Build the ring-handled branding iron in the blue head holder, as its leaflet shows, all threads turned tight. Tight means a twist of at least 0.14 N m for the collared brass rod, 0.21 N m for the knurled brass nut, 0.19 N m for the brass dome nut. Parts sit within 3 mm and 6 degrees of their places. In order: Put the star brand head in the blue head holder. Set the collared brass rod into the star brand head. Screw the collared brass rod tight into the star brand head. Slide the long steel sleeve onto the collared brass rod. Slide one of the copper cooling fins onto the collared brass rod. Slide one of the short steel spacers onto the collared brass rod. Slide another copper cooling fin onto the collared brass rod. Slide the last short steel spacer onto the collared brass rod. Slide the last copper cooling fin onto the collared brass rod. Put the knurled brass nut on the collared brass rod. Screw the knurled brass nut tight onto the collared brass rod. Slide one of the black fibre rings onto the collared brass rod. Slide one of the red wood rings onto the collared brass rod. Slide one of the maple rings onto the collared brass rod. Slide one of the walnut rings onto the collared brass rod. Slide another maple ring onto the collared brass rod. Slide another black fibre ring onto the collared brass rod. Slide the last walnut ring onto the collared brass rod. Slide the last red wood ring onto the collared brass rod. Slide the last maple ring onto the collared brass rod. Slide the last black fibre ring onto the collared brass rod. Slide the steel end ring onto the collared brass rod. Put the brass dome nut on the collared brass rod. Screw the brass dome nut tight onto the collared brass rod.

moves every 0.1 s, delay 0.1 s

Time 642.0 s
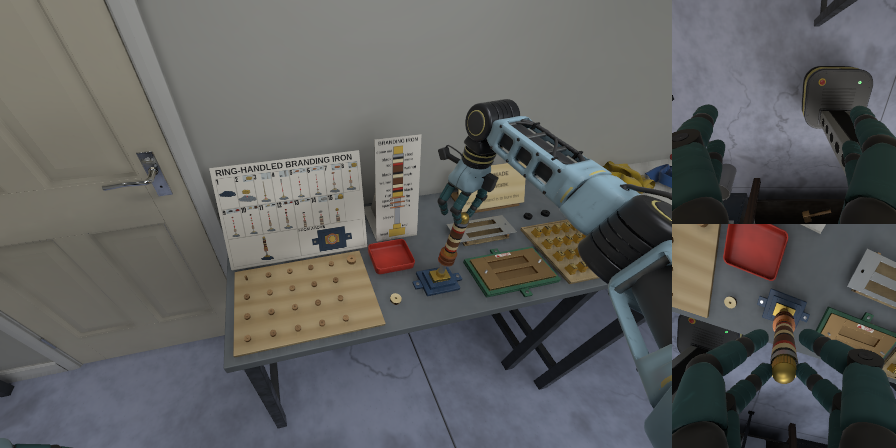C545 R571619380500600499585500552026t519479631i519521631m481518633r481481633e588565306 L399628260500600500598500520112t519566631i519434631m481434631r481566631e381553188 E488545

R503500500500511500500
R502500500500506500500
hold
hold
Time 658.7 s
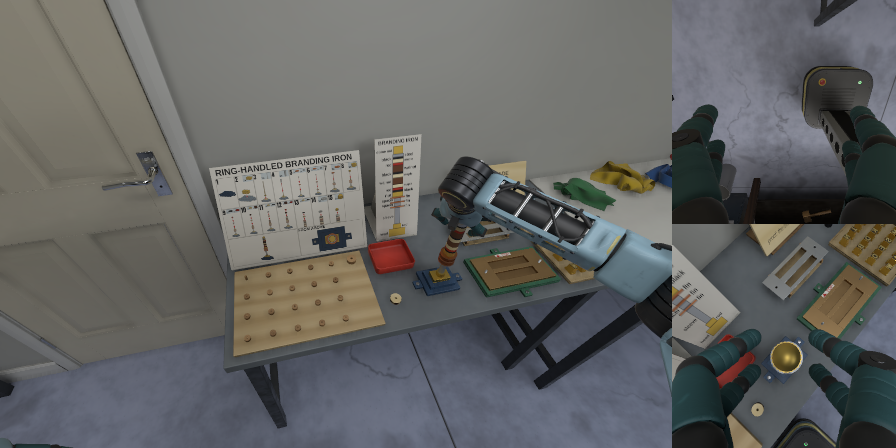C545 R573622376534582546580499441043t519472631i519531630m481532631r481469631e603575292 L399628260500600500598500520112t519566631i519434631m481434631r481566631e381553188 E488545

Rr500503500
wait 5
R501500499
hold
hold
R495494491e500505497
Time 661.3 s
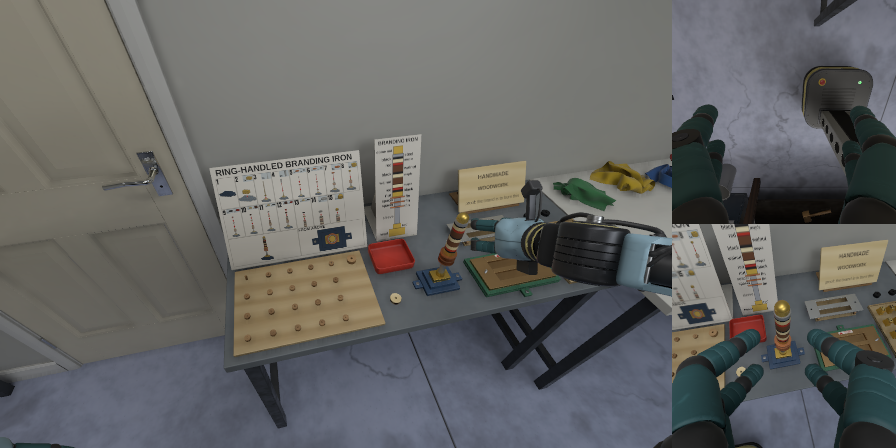C545 R575606351498564577600499503040t519472631i519528631m481528631r481472631e623539257 L399628261500600500598500520112t519566631i519434631m481434631r481566631e381553189 E488545

hold
hold
hold
hold
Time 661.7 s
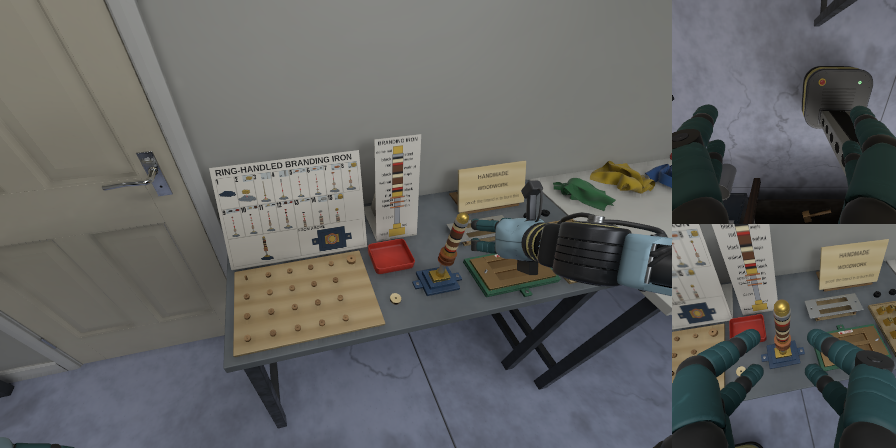C545 R575606351498564576600500503040t519472631i519528631m481528631r481472631e623539257 L399628261500600500598500520112t519566631i519434631m481434631r481566631e381553189 E488545

hold
hold
hold
hold
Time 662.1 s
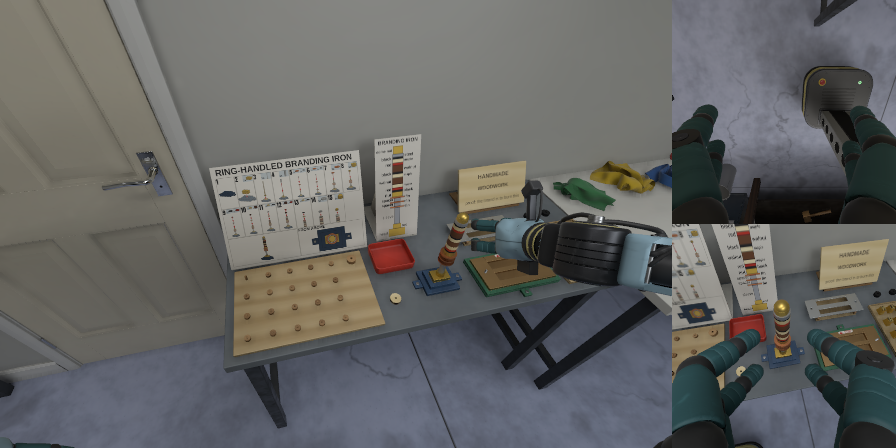C545 R575606351498564576600500503040t519472631i519528631m481528631r481472631e623539257 L399628261500600500598500520112t519566631i519434631m481434631r481566631e381553189 E488545

done
